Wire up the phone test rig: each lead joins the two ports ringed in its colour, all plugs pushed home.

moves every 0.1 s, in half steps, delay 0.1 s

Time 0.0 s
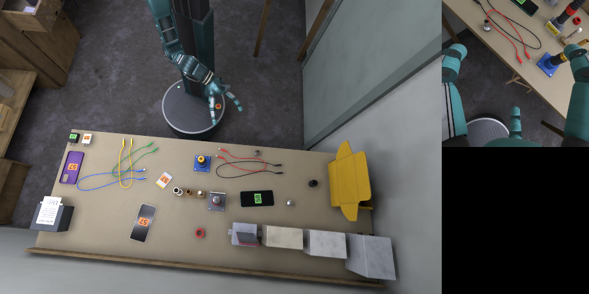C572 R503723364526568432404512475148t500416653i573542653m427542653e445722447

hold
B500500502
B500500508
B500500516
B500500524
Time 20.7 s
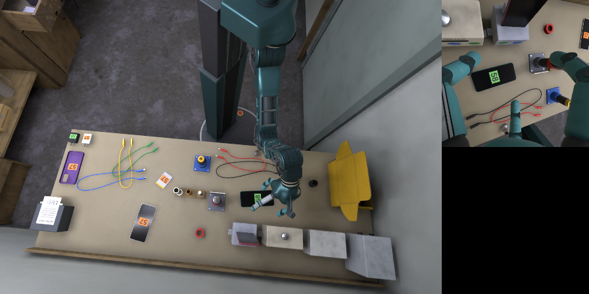C572 R542716266459585468425488565112t500436652i556532653m444532653e549720332

R489588518512534494500
R490594514512532496500
R490594512512530496500
R492586510512522496500
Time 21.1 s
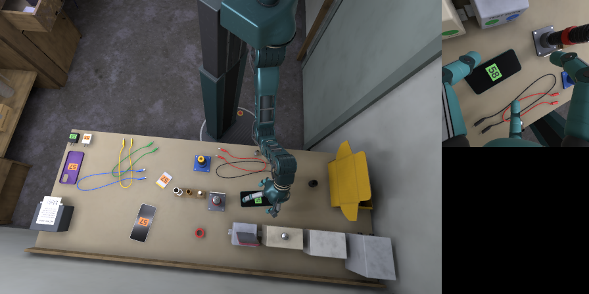C572 R539735271457589486443485581112t500436652i556532653m444532653e549727340

R496570506510514498500
R498550502506506500500
R500530500504500500500
hold
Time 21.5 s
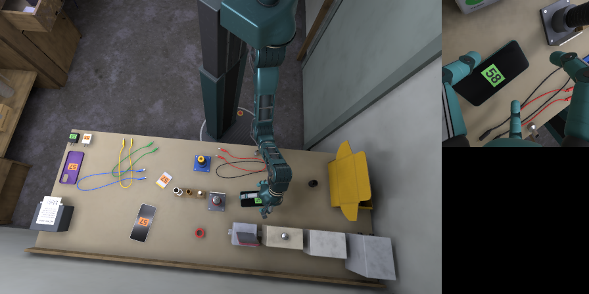C572 R538750273458591498453480586112t500436652i556532653m444532653e548730344

R500502500500500500500
R500500500
hold
R500502500
R500514500
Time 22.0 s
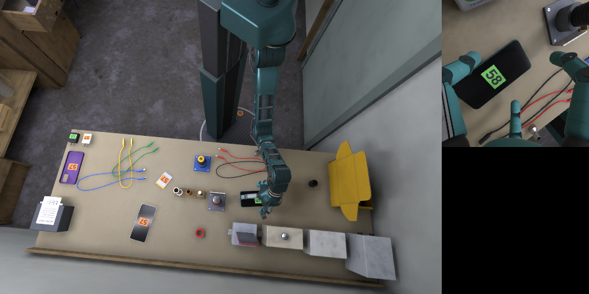C572 R538752273458591499453479586112t500436652i556532653m444532653e548730345

R500526500
R500532500
R500530500
R500528500
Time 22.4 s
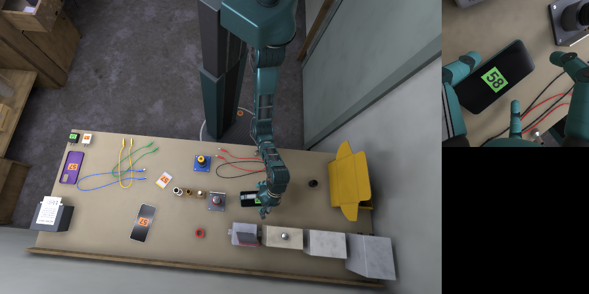C572 R538757273458591499453479586112t500436652i556532653m444532653e548732346

R500522500
R500512500
hold
hold
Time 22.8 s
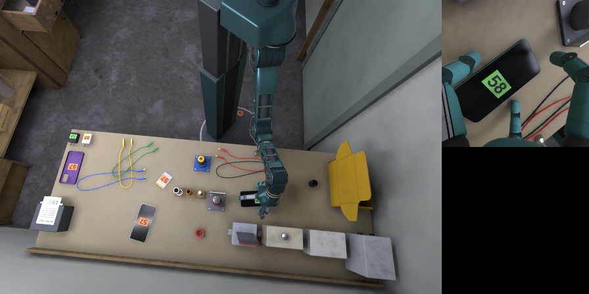C572 R538761273458591499453479585112t500436652i556532653m445532652e548732348

Rt500509500i495497500m505497500
Rt500515500i491495500m510494500
Ri490494500m511494500
Rt500506500i490494500m511494500
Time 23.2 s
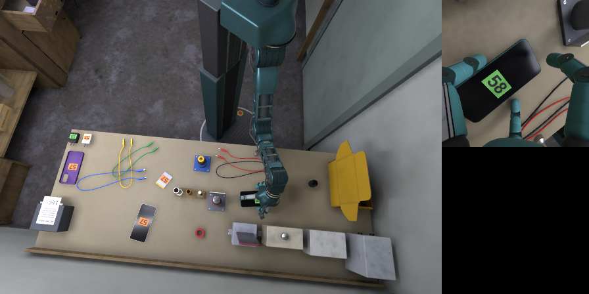C572 R538761273458591499453479585096t500447652i550529653m450529652e548733348

Rt500491500i499500500m501499500
Rt500494500i497498500m503498500
Rt500504500i490494499m510494499
Rt500509500i488493499m512493499
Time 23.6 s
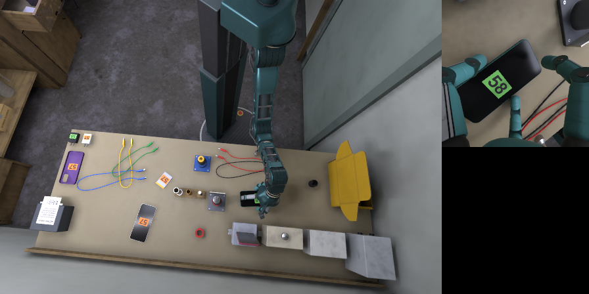C572 R538761273458591499453479586088t500444652i544525653m457525652e548733348

hold
Rt500508499i495497499m508495499
Rt500508499i496498499m508495499
R498504500
Rt500508500i497498500m509495499
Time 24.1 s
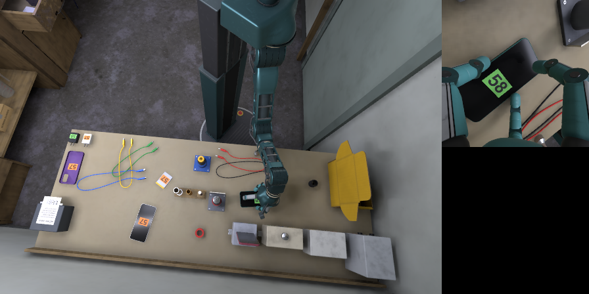C572 R538761273458591499453479585071t500450652i532518651m462522652e548733348

Rm510494499
Rt500506499i501500500m508496499
R498506500t500504499i503502500m506497499
Rt500502500i504503501m505497500
Ri504502501m504498500
Rt500500501i503502501m503498500
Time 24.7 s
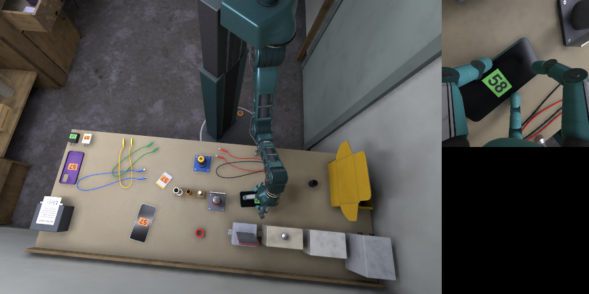C572 R538761273458591499452479586069t500452652i532519651m462522652e548733348

Ri503502500
Rm502499500
Ri502501500
Rt500499500
R504506498
R516506497
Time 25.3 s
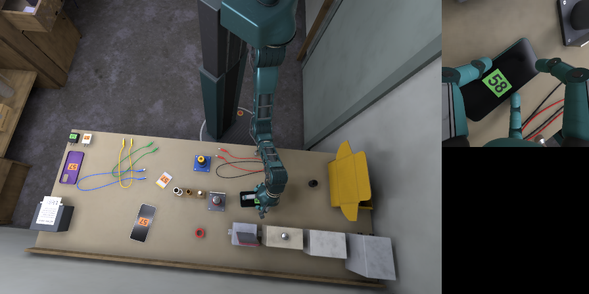C572 R538761273458591499452480586073t500452653i537521652m462522652e548733348

R532504495
R546504490
R556504490
R558504490
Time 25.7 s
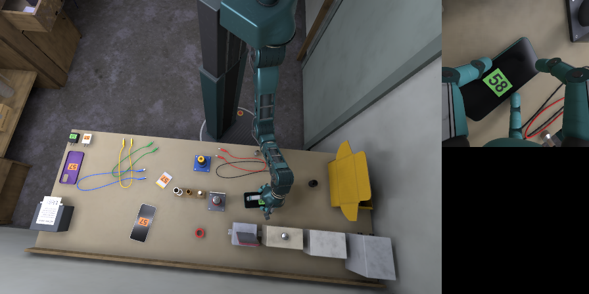C572 R544761272458591499453479586073t500452652i537521652m462522653e550732347

R558504492
R558504492
R556504492
R556504490
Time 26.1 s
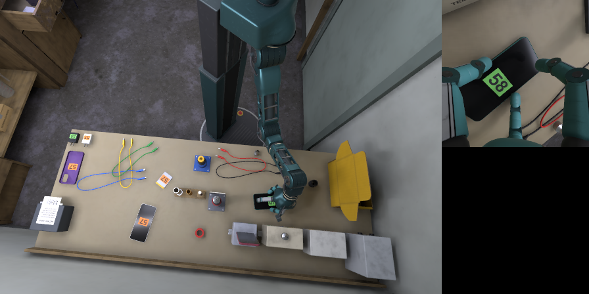C572 R556761270458591499453479586073t500452652i537521652m462522653e556730345

R548504492
R536504495
R522504497
hold
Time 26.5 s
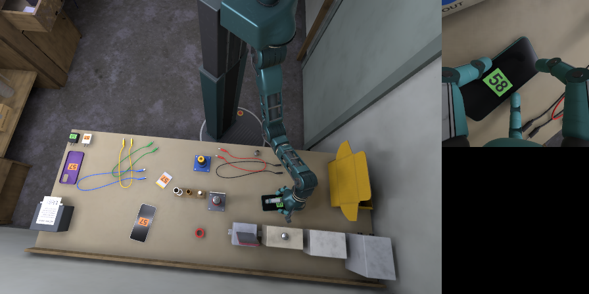C572 R564761268458591499453479586073t500452652i537521652m462522653e560727343

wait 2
R504502500i501501500m501500500
R504498500t500497500i505503501m496502500
R504492500t500494500i509505501m492505500
R502482500t500494500i509505500m491505500
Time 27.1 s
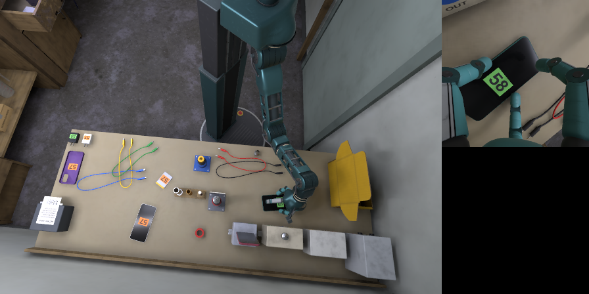C572 R565761268458591499453479586075t500451652i538522652m462522653e561727343

R500470500
R500462500t500504500i496498500m504498500
R500468500496500500500t500510500i490494500m510494500
R500478502492498498500t500512500i490494500m510494500
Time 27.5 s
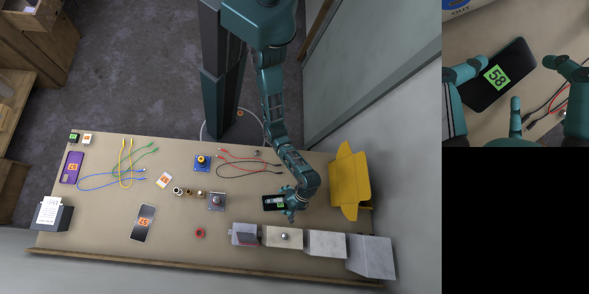C572 R565755268458591499453479586089t500447652i545526653m455526653e561726341

R500476506488498492500t500512500i490494500m511494500
R502466510481496485500t500512500i489494500m511494500
R505460516479494479500t500512500i489494500m511494500
R505458520479492475500t500512500i489494500m511494500
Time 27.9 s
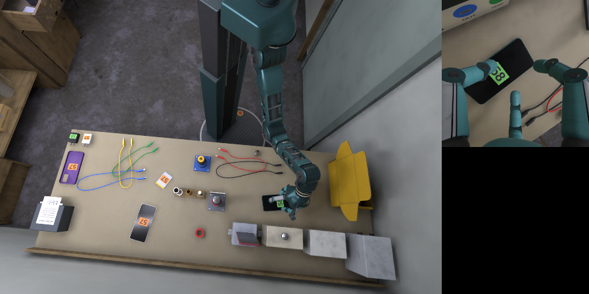C572 R566749269464593489450490586058t500462653i532519653m468518653e560728344

R507456522481488473500t500512500i490494500m510494500
R509454524483484473500t500506498i493496497m508496497
R509454524485482474500t500502500i498499500m502499500
R509454524487480474500t500502499i497498499m503498499
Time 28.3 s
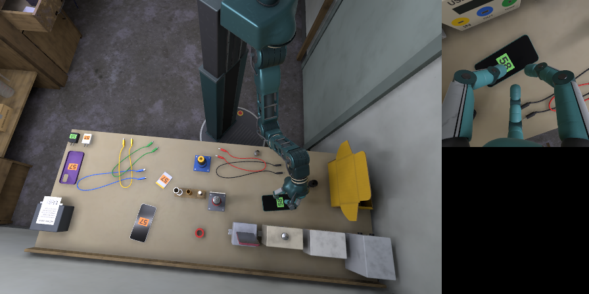C572 R568739273484595473443514581030t500477652i520512652m480511652e555733349

R511454524489478474500t500510497i488493495m512493495
R511452524491476476500t500501500i499500500m501500500
R509454524491474478500t500502500i496498499m504498499
R509454522491470478500t500497502i505503503m494503503
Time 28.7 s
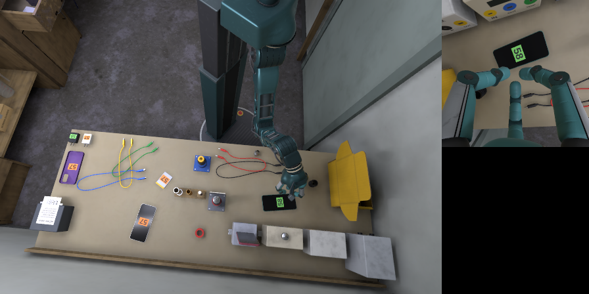C572 R570729278507593464435532569015t500482650i513508649m487507649e549734350

R511454524493468480500
R511454522493468482500t500498501
R511456522495468484500
R511458522498468486500
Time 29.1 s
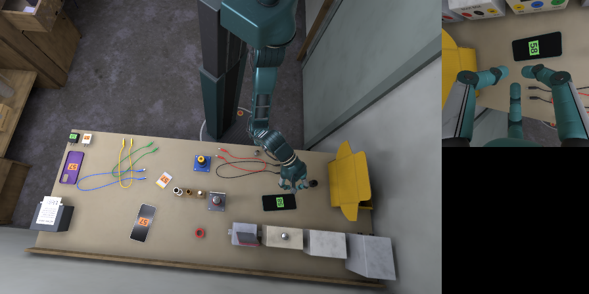C572 R573719283529588462427545551024t500479652i517510652m482510652e544733348

R511458520498466486500
R509458520498466486500
R509460520500466488500
R509460518502464488500
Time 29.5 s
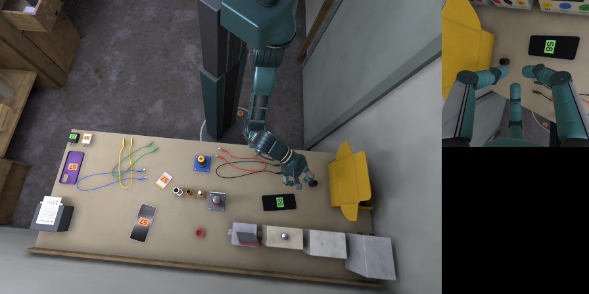C572 R576710288546583469422554531025t500479652i518510652m482510652e538729343

R511460518504464488500
R511462518504466488500
R511462518506466488500
R511462516506466488500
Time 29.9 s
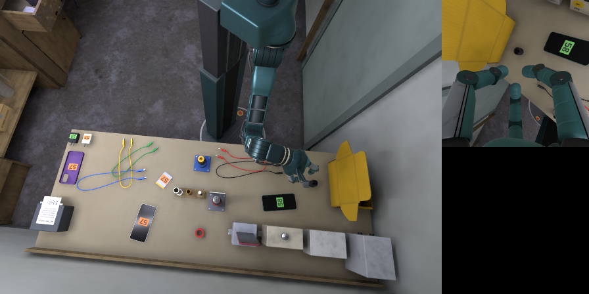C572 R578701292559579484421561511026t500479652i518510652m482510652e535723336

R511462516508466488500
R511460518508466488500
R511458518506466488500
R511460518506468488500
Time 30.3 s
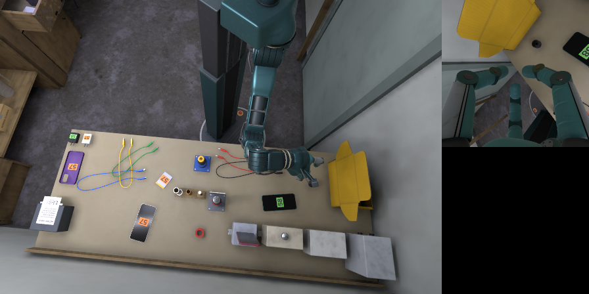C572 R580692297567574505426567495026t500479652i518510652m482510652e534716329

R511462518504472488500
R511468516502478492500
R508476512500484494500
R504484508500490496500
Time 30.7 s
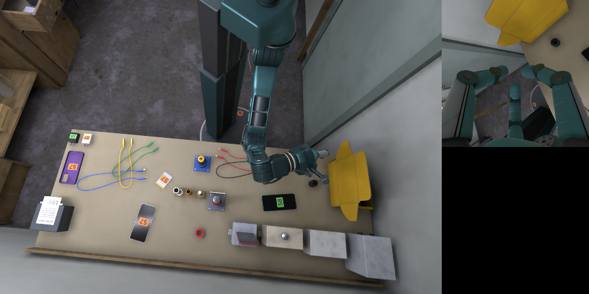C572 R583684301570568521434573482026t500479652i518510652m482510652e535711325

hold
hold
hold
B500500503
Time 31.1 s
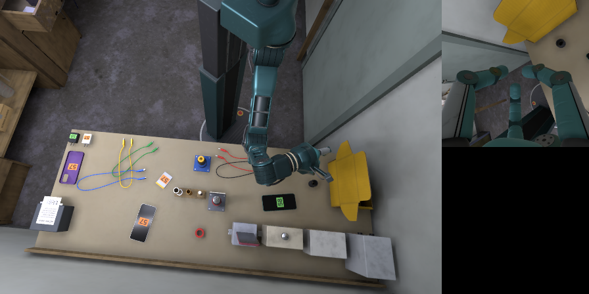C572 R583682302570567524437574479026t500479652i518510652m482510652e536709324

B500500513
B500500528
R504500502 B500500543
B500500554
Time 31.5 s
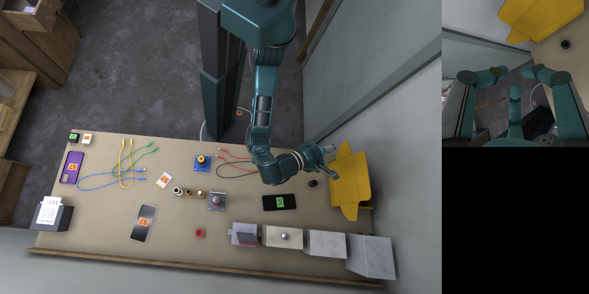C572 R589682305569567528438575475026t500479652i518510652m482510652e539710324

B500500563
B500500570
B500500574
B500500574
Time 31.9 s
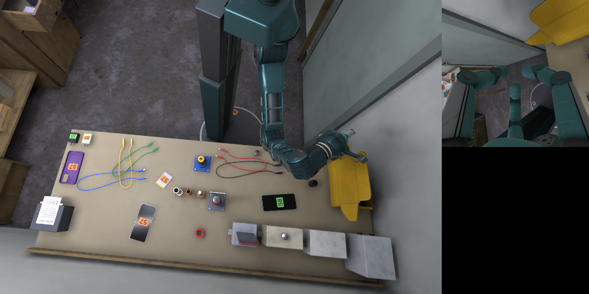C572 R607682319562567540444574464026t500479652i518510652m482510652e554710327

B500500572
B500500567
B500500558
B500500547
